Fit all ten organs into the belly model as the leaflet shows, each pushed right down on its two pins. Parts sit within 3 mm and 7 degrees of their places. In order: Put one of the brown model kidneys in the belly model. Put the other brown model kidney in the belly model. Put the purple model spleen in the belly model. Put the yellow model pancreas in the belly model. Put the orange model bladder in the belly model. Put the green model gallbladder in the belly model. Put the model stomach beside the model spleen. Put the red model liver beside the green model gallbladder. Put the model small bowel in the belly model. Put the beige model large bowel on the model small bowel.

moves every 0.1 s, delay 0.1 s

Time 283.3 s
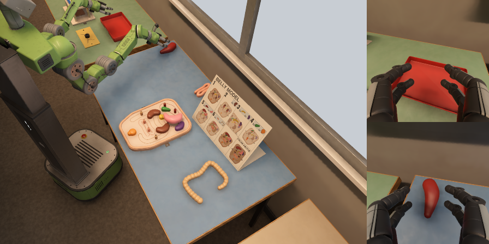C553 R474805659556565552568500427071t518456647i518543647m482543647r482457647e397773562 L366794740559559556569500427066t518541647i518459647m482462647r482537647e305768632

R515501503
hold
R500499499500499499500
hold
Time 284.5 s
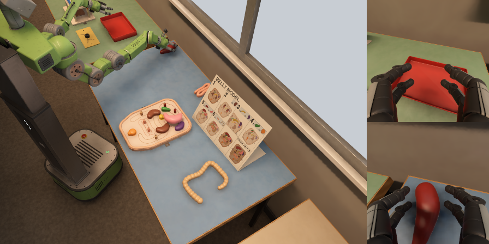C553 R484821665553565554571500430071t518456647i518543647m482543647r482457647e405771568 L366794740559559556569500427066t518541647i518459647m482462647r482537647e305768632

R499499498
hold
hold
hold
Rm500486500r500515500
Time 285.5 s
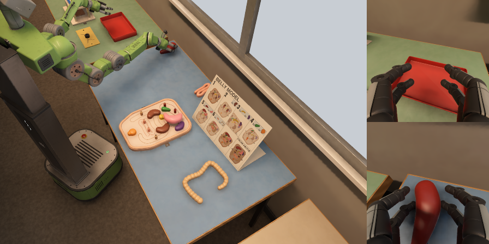C553 R484821665553565555571500430071t518456647i518543647m482533648r482468648e405772568 L366794740559559556569500427066t518541647i518459647m482462647r482537647e305768632

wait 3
R498487500501498500500
R493474504501495500500
R480470513501485500500
R465475521500474500500
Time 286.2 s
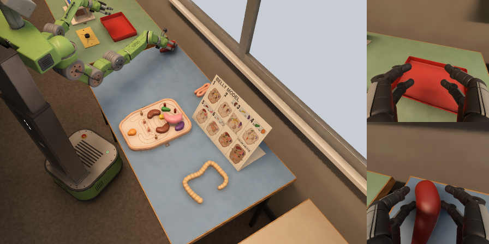C553 R483816666551564557574501432071t518456647i518543647m482533648r482468648e405771567 L366794740559559556569500427066t518541647i518459647m482462647r482537647e305768632

R456480523500468500500
R453483520500467500500
R450486513500467500500e502498501
R448487507501466501500e503499502
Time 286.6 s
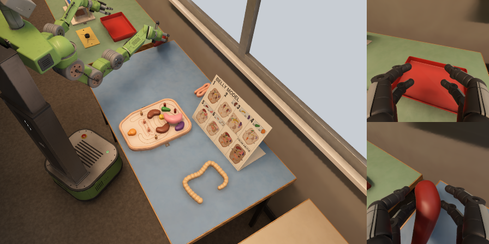C553 R465808676525565572595500468071t518456647i518543647m482533648r482468648e405768567 L366794740559559556569500427066t518541647i518459647m482462647r482537647e305768632

R448488500501466501500
R449487495501466501500
R449489488500466501500
R450489482500466501500
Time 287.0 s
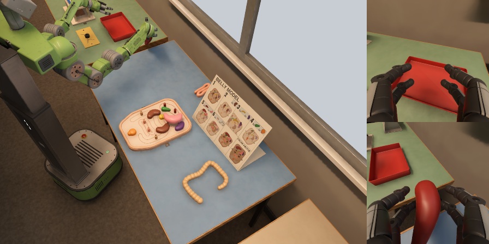C553 R442804677488564576599499516071t518456647i518543647m482533648r482468648e404768567 L366794740559559556569500427066t518541647i518459647m482462647r482537647e305768632

R453490476500465501500
R456491471500466501500
R461490466500467501500
R466492464499468501500
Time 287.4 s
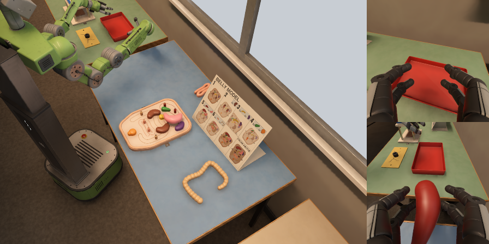C553 R421799668454564562580499560071t518456647i518543647m482533648r482468648e405765567 L366794740559559556569500427066t518541647i518459647m482462647r482537647e305768632

R475493469499474501500
R484495476499481501500
R492497486499489500500
R497498494
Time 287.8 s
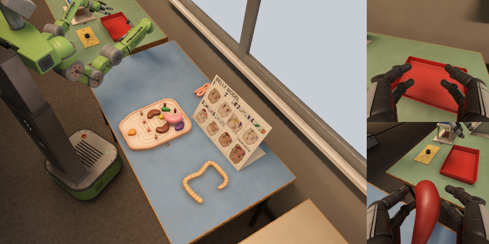C553 R410797655435564541553499585071t518456647i518543647m482533648r482468648e405760567 L366794740559559556569500427066t518541647i518459647m482462647r482537647e305768632

hold
R499499498500500501500
hold
R500499498
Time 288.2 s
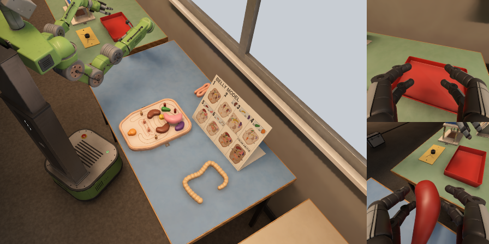C553 R409797654434565538550500587071t518456647i518543647m482533648r482468648e405759567 L366794740559559556569500427066t518541647i518459647m482462647r482537647e305768632

B499494498
B497485493
B495474488
B494463483
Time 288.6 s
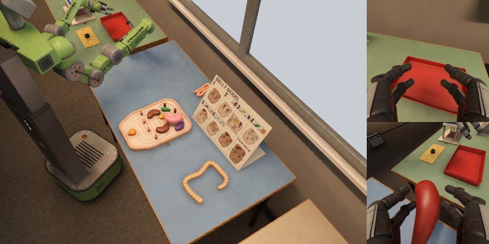C553 R411797652434565538550500586071t518456647i518543647m482533648r482468648e407759564 L369795738560559555568499427066t518541647i518459647m482462647r482537647e308768630

B492453479
B490446475
B489440472
B488436471
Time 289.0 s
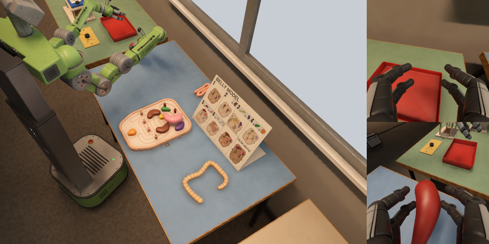C553 R433797632436564543556500583071t518456647i518543647m482533648r482468648e423759545 L396794720563559551563500423066t518541647i518459647m482462647r482537647e328768616

B487434470
B487434469
B488435470
B489439471
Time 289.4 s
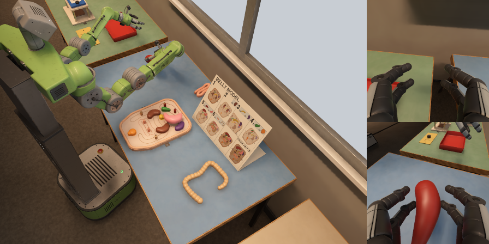C553 R461797600440564548563500578071t518456647i518543647m482533648r482468648e443759514 L432794691567559546556500417066t518541647i518459647m482462647r482537647e355768594

B489444474
B491451477
B493459481
B494469485
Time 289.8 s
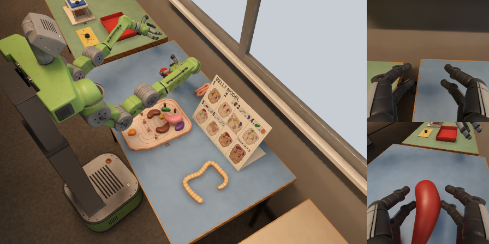C553 R484797569444564553569500573071t518456647i518543647m482533648r482468648e459759486 L462794662570559540550500413066t518541647i518459647m482462647r482537647e377768572

B496479491
B499490496
hold
B500500499
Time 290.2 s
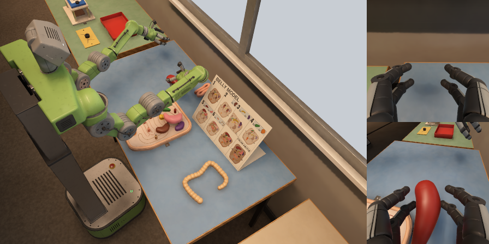C553 R492797557446564555571500570071t518456647i518543647m482533648r482468648e465759475 L473794650571559538547501412066t518541647i518459647m482462647r482537647e386768563

B499498499
B499497499
B499495498
B499494497
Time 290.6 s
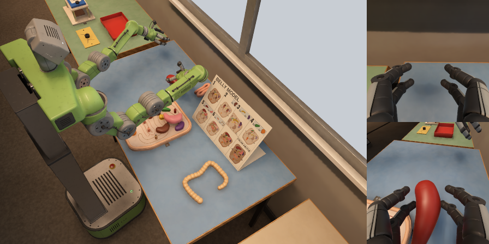C553 R492797557446564554571500570071t518456647i518543647m482533648r482468648e465759474 L473795651572559538547500412066t518541647i518459647m482462647r482537647e386768563

B499493497
B499493497
B499493497
B499492496
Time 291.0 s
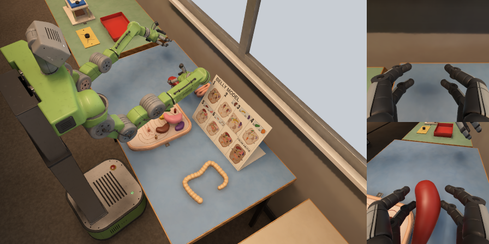C553 R495797553447564555572500570071t518456647i518543647m482533648r482468648e467759470 L477794647572559537546500411066t518541647i518459647m482462647r482537647e389768560

B499491496
B498490496
B498490496
B498490495
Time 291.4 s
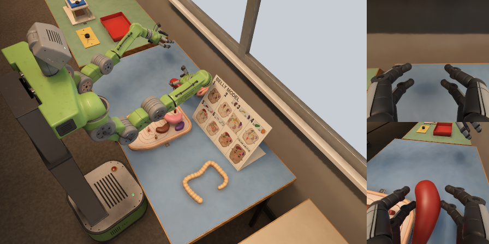C553 R498797548447564556573500569071t518456647i518543647m482533648r482468648e469759466 L481794643572559536545500411066t518541647i518459647m482462647r482537647e392768556

B498490495
B498489495
B498489495
B499489495
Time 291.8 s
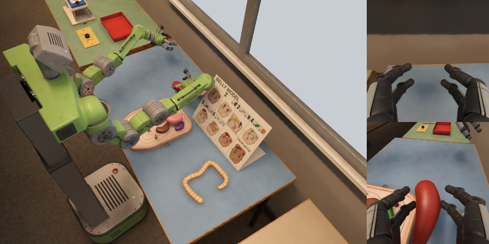C553 R501797542448564556574500568071t518456647i518543647m482533648r482468648e471759461 L486794637573559535544500410066t518541647i518459647m482462647r482537647e395768552

B499490495
B498490495
B498490495
B498490496
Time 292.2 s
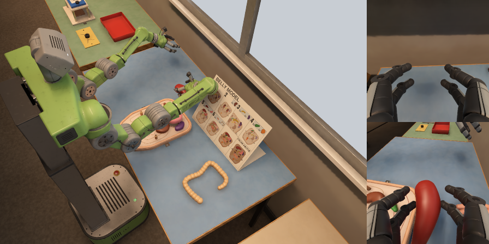C553 R505797536449564557575500567071t518456647i518543647m482533648r482468648e474759455 L491794631573559534542500409066t518541647i518459647m482462647r482537647e399768548

B499491496
B499492496
B499493497
B499494498
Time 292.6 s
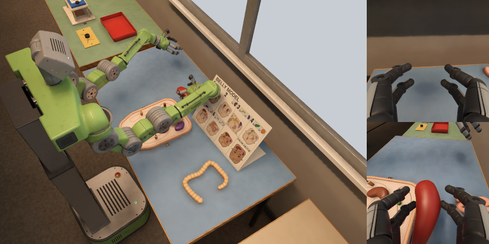C553 R508797531450564558575500566071t518456647i518543647m482533648r482468648e476759450 L495794626574559533541500409066t518541647i518459647m482462647r482537647e402768544

B499494498
B499495497
B499496498
hold
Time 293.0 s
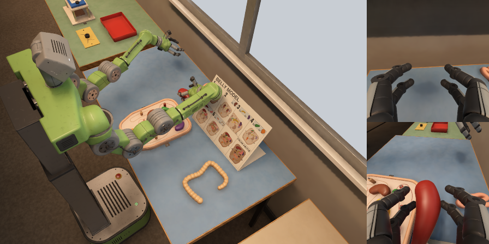C553 R509797528450564558576500565071t518456647i518543647m482533648r482468648e477759447 L497794623574559533540500409066t518541647i518459647m482462647r482537647e404768541

B500498499
hold
hold
hold
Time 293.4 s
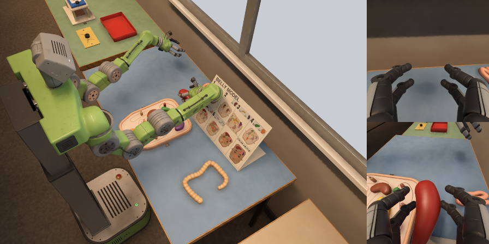C553 R510797527450564558576500565071t518456647i518543647m482533648r482468648e477759446 L498794622574559532540500408066t518541647i518459647m482462647r482537647e405768541

hold
B500499500
B499498499
B499498499
B500498499
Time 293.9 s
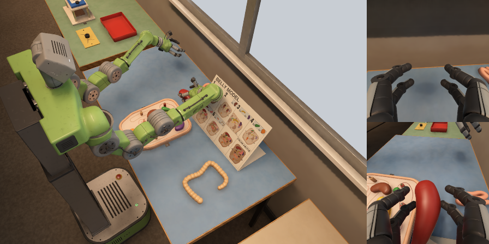C553 R510797526450564558576500565071t518456647i518543647m482533648r482468648e477759446 L499794621574559532540500408066t518541647i518459647m482462647r482537647e405768540

B500497499
B499496498
B499496498
B500497499
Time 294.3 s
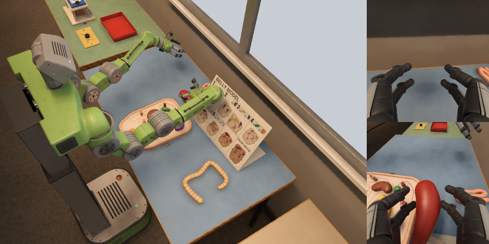C553 R511797525451564558576500565071t518456647i518543647m482533648r482468648e478759444 L500794620574559532540500408066t518541647i518459647m482462647r482537647e406768539

B500497499
B499496498
B499495498
B499495498
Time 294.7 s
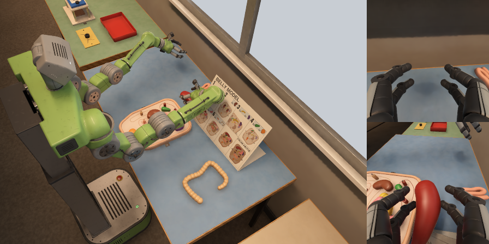C553 R512797523451564559577500564071t518456647i518543647m482533648r482468648e478759442 L502794618574559532539500408066t518541647i518459647m482462647r482537647e407768537

B499495498
B499495497
B499495497
B499495498
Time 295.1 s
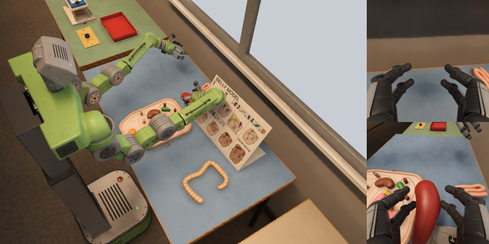C553 R514797520451564559577500564071t518456647i518543647m482533648r482468648e479759440 L504794615575559531539500408066t518541647i518459647m482462647r482537647e409768535

B499495498
B500495498
B500495497
B499494497
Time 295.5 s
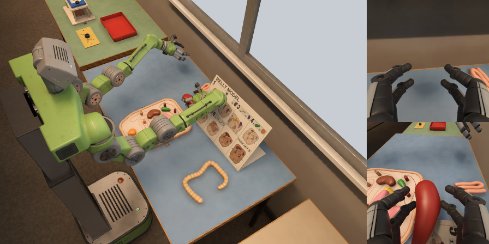C553 R515797517452564559578500563071t518456647i518543647m482533648r482468648e480759437 L506794612575559531538500408066t518541647i518459647m482462647r482537647e410768533

B499494497
B499495498
B499495498
B499495498
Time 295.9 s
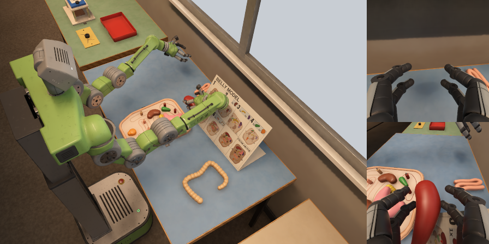C553 R517797513452564560578500563071t518456647i518543647m482533648r482468648e481759434 L508794609575559530537500407066t518541647i518459647m482462647r482537647e412768531

B499495497
B499495497
B499494498
B499495498
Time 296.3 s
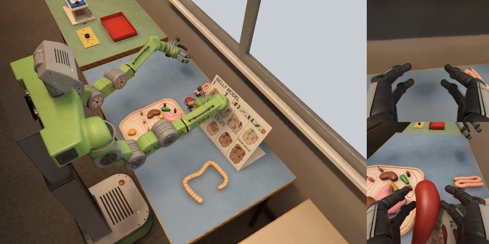C553 R518797510453564560579500562071t518456647i518543647m482533648r482468648e482759431 L511794606575559530537500407066t518541647i518459647m482462647r482537647e414768528

B499495498
B500496498
B500496498
B499496498
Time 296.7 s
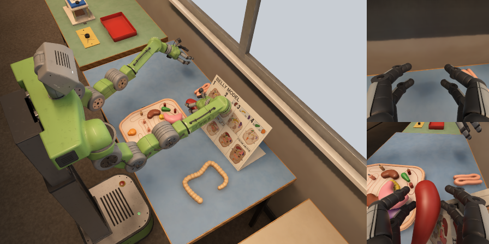C553 R520797508453564560579500561071t518456647i518543647m482533648r482468648e483759429 L512794603576559529536500407066t518541647i518459647m482462647r482537647e415768526

B499496498
B500497499
B500497499
B499497499
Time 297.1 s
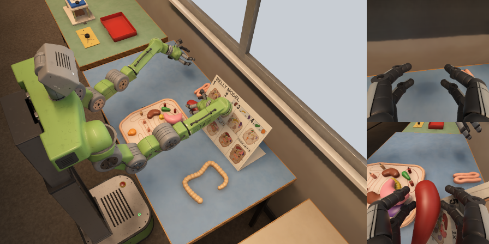C553 R521797505453564561579500561071t518456647i518543647m482533648r482468648e484759427 L514794601576559529536500407066t518541647i518459647m482462647r482537647e416768525

hold
B500498499
hold
B500498499
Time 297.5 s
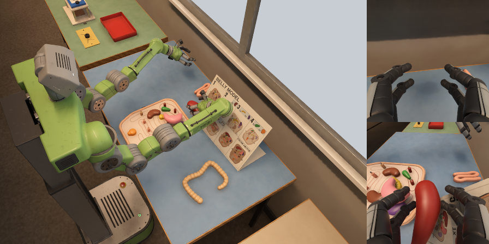C553 R521797504454564561579500561071t518456647i518543647m482533648r482468648e484759425 L515794600576559529535500406066t518541647i518459647m482462647r482537647e417768524

hold
hold
B499499499
B498490496
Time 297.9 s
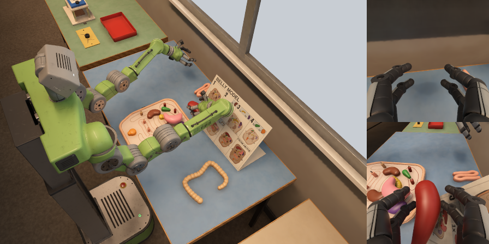C553 R522797503454564561579500561071t518456647i518543647m482533648r482468648e485759425 L516794599576559528535500406066t518541647i518459647m482462647r482537647e418768523

B496477489
B494466484
B494464483
B495472488
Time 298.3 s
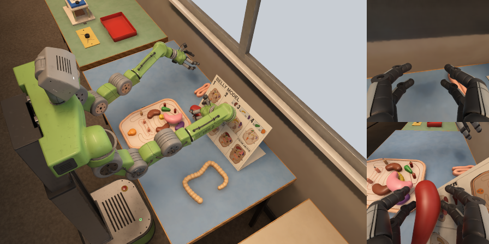C553 R527797493455565562581500559071t518456647i518543647m482533648r482468648e488759414 L523795589577559526532499405066t518541647i518459647m482462647r482537647e423768514

hold
hold
hold
hold
